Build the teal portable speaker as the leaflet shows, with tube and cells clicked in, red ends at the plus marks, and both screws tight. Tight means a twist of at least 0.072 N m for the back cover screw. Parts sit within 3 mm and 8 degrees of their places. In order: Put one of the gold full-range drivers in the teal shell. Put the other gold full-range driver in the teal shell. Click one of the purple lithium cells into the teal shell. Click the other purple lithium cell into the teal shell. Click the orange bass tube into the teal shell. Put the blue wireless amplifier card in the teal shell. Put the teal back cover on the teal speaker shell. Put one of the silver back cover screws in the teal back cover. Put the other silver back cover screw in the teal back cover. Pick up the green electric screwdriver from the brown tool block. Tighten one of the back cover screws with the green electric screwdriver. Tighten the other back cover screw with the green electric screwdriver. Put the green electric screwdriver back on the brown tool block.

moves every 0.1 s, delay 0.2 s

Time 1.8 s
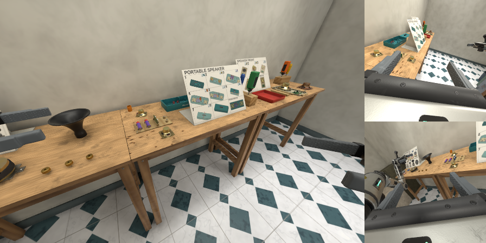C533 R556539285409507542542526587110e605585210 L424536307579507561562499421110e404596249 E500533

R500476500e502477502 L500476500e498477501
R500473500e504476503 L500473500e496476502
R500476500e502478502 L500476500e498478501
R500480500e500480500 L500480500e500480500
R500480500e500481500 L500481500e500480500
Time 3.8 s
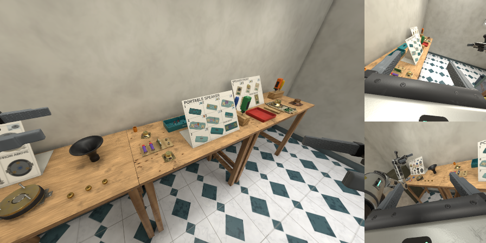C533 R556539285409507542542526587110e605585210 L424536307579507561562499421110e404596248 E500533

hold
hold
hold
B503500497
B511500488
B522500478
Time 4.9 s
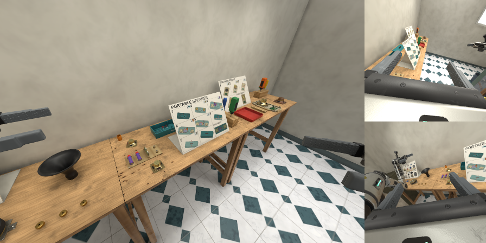C533 R556539285409507542542526587110e605585210 L424536307579507561562499421110e404596249 E500533

B564496434
B566496432
B567495431
B566496432
B563496435
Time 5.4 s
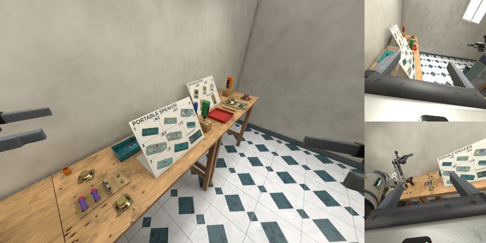C533 R556539285409507542542526587110e605585210 L424536308579507561561499421110e404596249 E500533

B558497440
B553497445
B546498452
B538498461
R500500499 B529499470
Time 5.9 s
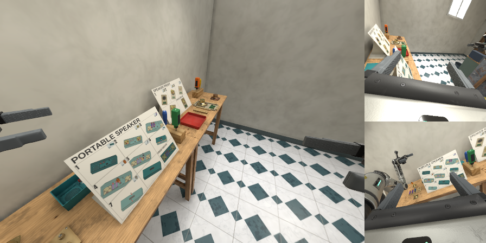C534 R556539285409507542542526587110e605585209 L424536308579507561561499421110e404596248 E500533

B519500480
L499500498 B509500490
R499499499
hold
hold
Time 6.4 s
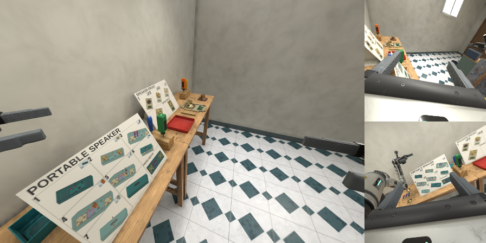C533 R556539285409507542542526587110e605585210 L424536307579507561562499421110e404596248 E500533

L500500500
hold
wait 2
E510503
E533509
E565518
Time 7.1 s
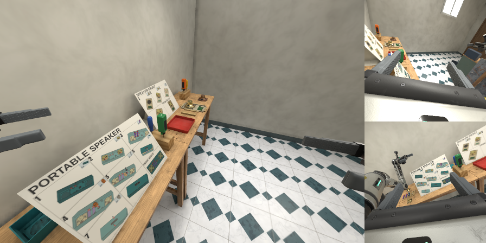C534 R557539285410507543543526587110e605585209 L424536308579507561561499421110e404596249 E500533

E598528
E624535
E640539
E645540
E637538
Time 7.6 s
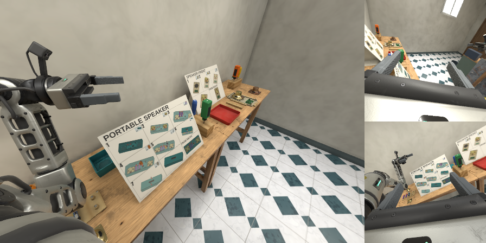C543 R578535243450507586584526547110e575581154 L483532337600507505505499400110e433592300 E535543

E617533
E587525
E552515
hold
hold
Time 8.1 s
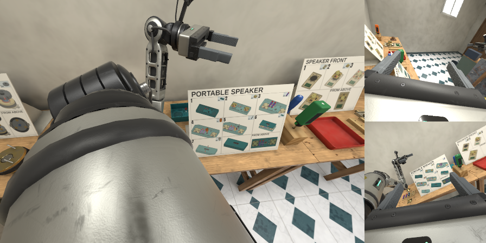C552 R575532203500507600597526498110e527578127 L539529333589507454454499411110e477589326 E565551

hold
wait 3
E498499
E481490
E452474
E421457
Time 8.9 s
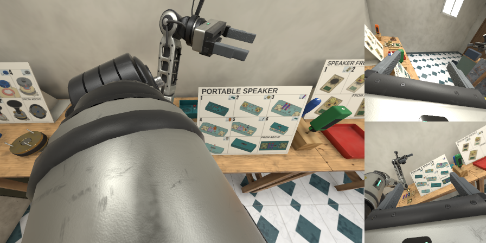C552 R574532202501507600597526497110e526578127 L540529332588507453453499412110e478589326 E566551

E402446
E402446
E422457
hold
hold
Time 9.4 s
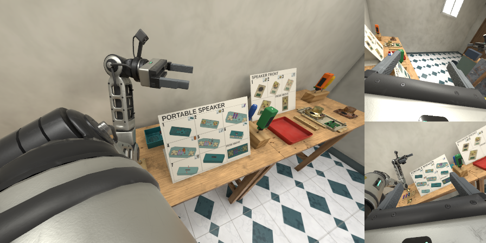C538 R579537234459507591589526538110e567583145 L494534338600507495495499400110e441594306 E541538

hold
hold
hold
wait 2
L492503499500499502485
L483508497500499505471
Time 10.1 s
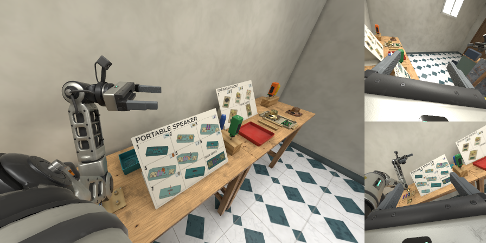C535 R578538242449507586584526548110e576585153 L482536336600507506506499400110e432595299 E534534

L473518495499498507500e474499482
L467529494499497509486e465500468
L463535493499497510500e461498460
L462536493499497511485e461493456
L462537492499497511500e463489454
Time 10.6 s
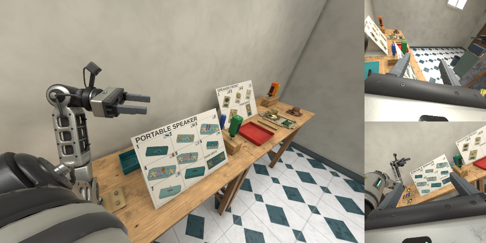C535 R578538242449507586584526548110e576585153 L469545334598519510510499401067e418595286 E534534

L463539491499497511500e469487454
L465540489499497511500e477487455
L468541486498497511500e480484453
L472542481498497511500e487485453
L476542477498497511500e498491456
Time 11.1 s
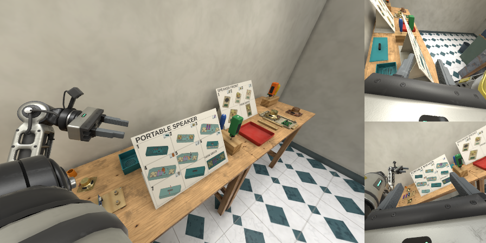C535 R578538242449507586584526548110e576584153 L449567329591538515516499401052e402588260 E534534

L481543474498497511500e501490454
L486543471497497512500e505490454
L492541467497497512500
L496540465498497511500
L500539463497497511500
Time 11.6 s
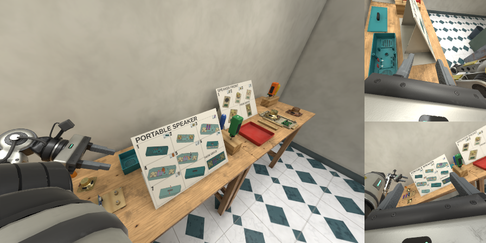C535 R578538242449507586584526548110e576584153 L438590314580557518522499403052e405583235 E534534

L502537462497497511500e535500460
L503536463497497510500e539498462
L504536463497497510500e539492464
L504535465496497510500e532485466
L503532469497497509500e523479470
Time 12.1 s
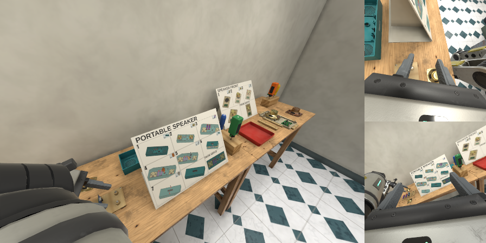C535 R578539242449507586584526548110e576585153 L439613292564574520529500404052e424582213 E534534

L501526478498498507500e516484480
L500520486498499505500
L500511494
L500503498499500501500
L500500500
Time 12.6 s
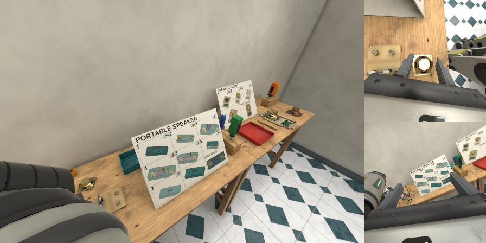C535 R578538242449507586584526548110e576584153 L439626281555582519532500405052e433575203 E534534

hold
L501501501
L500507501e497498500
L500514501e497499501
L499515501
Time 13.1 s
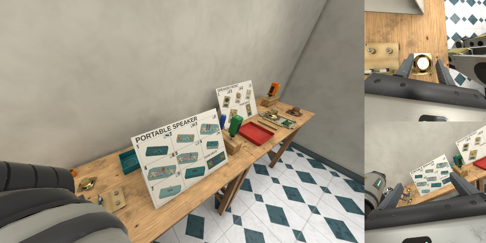C535 R578538242449507586584526548110e576584153 L440626282554582518532500405052e432575203 E534534

L500511501
L500507500e499500500
L500504500e496497498
Le496497498
hold
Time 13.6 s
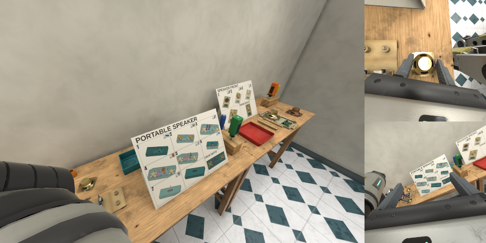C535 R578539242449507586584526548110e576585153 L439633282554582518532500405052e431576204 E534534

hold
L500500500500500500460
L500500500500500500460
L500500500500500500460
L500500500500500500490
L500500500500500500490
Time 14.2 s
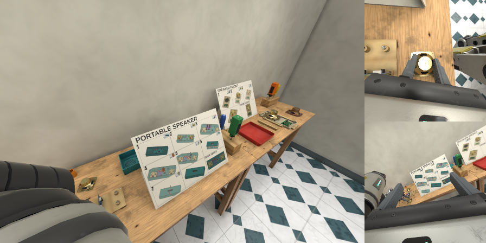C535 R578538242449507586584526548110e576585153 L439633282554582518532500405031e431575204 E534534

L500500500500500500490
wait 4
L500489501
L500478504
L499470516e489506509
L499467529e483519523
L498474541e472524536
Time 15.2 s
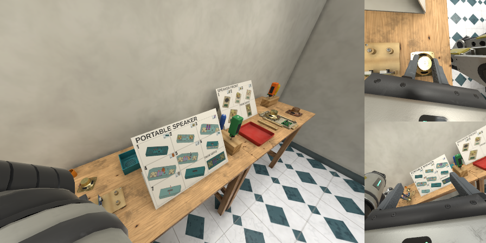C535 R578539242449507586584526548110e576585153 L439624285554582518532500405031e428575205 E534534

L498483549e465524547
L498491553
L498496554
L500498554e472509554
L503499554
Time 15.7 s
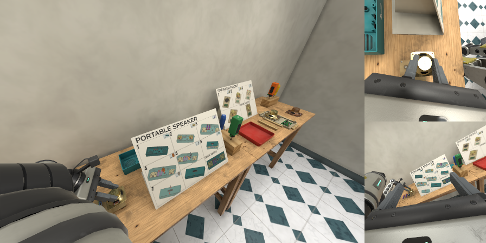C535 R578539242449507586584526548110e576585153 L438616311554582518532499405031e412587231 E534534

L508500553501500500500
L512500552
L516500551
L520500550e503502552
L525500548e508501550
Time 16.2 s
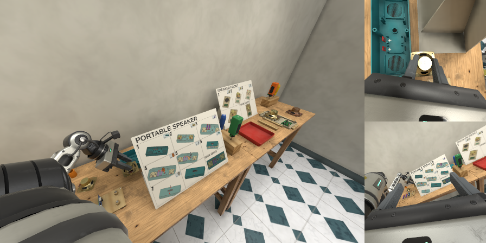C535 R578538242449507586584526548110e576584153 L444615340555582518532499405031e404589262 E534534

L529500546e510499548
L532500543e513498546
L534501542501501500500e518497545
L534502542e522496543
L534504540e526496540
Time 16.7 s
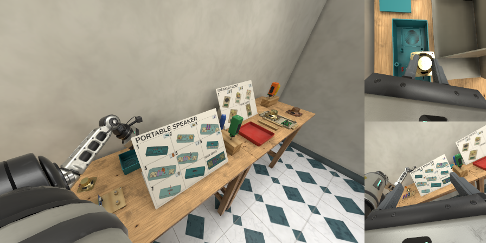C535 R578538242449507586584526548110e576584153 L459616365554582517531500405031e410588289 E534534

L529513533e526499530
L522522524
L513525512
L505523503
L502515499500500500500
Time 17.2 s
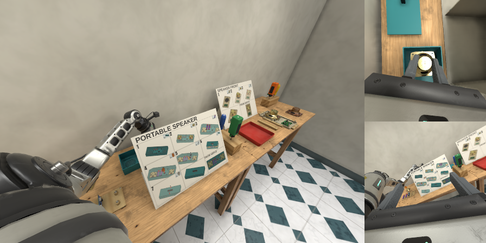C535 R578538242449507586584526548110e576584153 L472623381554582518531500405031e422587303 E534534

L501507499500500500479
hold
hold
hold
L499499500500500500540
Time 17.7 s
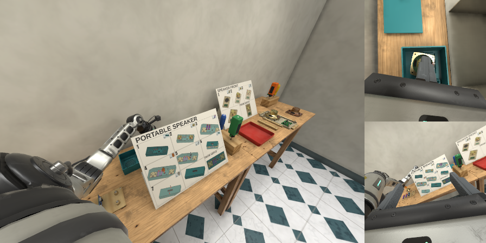C535 R578538242449507586584526548110e576585153 L472627381554582518531500405000e423588302 E534534

L498497499499500500540
L498497500500500500533
hold
hold
L500503501
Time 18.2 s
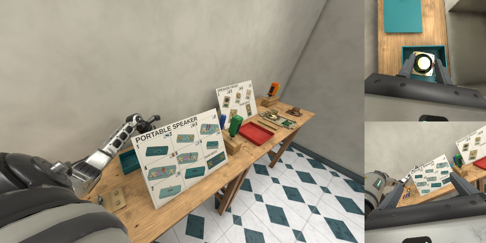C535 R578538242449507586584526548110e576585153 L472626381554582518531500405046e422588302 E534534

L500507501
L500509500
L500508500
L500506500
L500503500
